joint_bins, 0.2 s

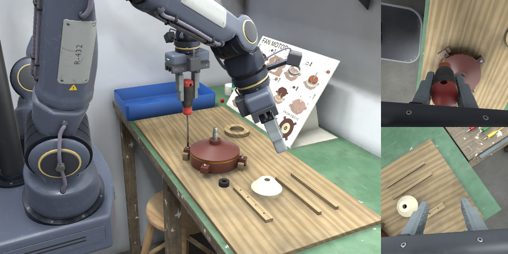R joints 8 9 10 113 130 -45 60, 465 -303 224, 38 -21 -90, -50 -87 0, 52. L joints -11 31 21 97 150 -68 140, 432 60 208, 0 0 -100, 100 7 0, 33. Torso joints 513. Base. Camera 9 -875 568, 38 83 -41, 91 -42 0

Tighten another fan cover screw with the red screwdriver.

128 128 128 128 128 128 128 120 138 131 142 128 120 126 73 2 128 128 128 128
